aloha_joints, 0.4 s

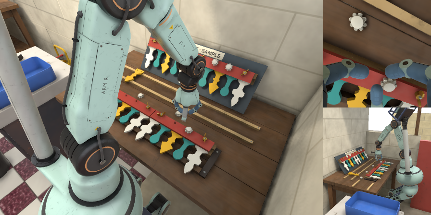R joints 12 8 126 4 36 81, 342 -77 79, 0 0 -100, -10 -99 0, 26, tips 0 -21 133, 19 10 133, -18 10 133. Torso joints 184. Base. Camera -145 -326 676, 55 43 -71, 60 -80 -2
[0.210, 0.147, 2.194, 0.062, 0.620, 1.416, 0.18, 0.000, -0.021, 0.133, 0.019, 0.010, 0.133, -0.018, 0.010, 0.133, 0.184, 0.000, 0.000, 0.000]

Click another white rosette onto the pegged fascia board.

[0.053, 0.261, 2.071, 0.022, 0.629, 2.095, 0.18, 0.000, -0.021, 0.133, 0.019, 0.011, 0.133, -0.018, 0.010, 0.133, 0.184, 0.000, 0.000, 0.000]
